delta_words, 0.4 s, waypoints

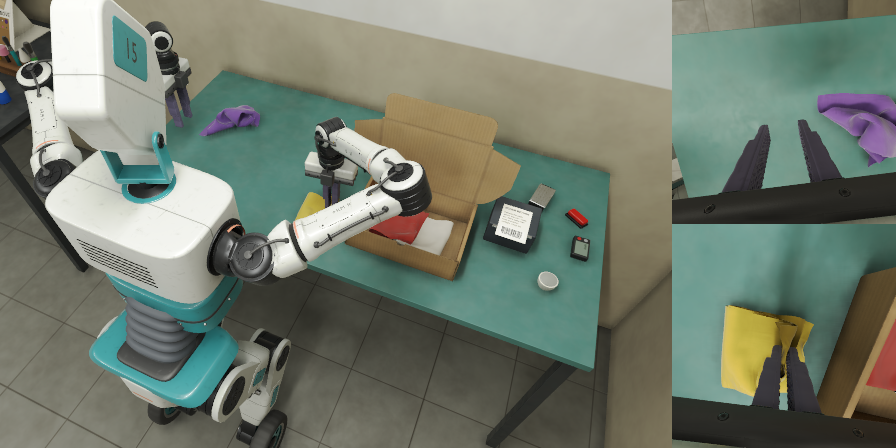R -7 976 862, 0 100 0, 96 0 -29, 8. L -454 890 1135, 0 100 0, 34 0 94, 39. Base. Camera 1018, 0 77 63, 100 -1 0

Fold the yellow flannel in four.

R right 3 down 11 near 1 close 4 L right 0 B500500500
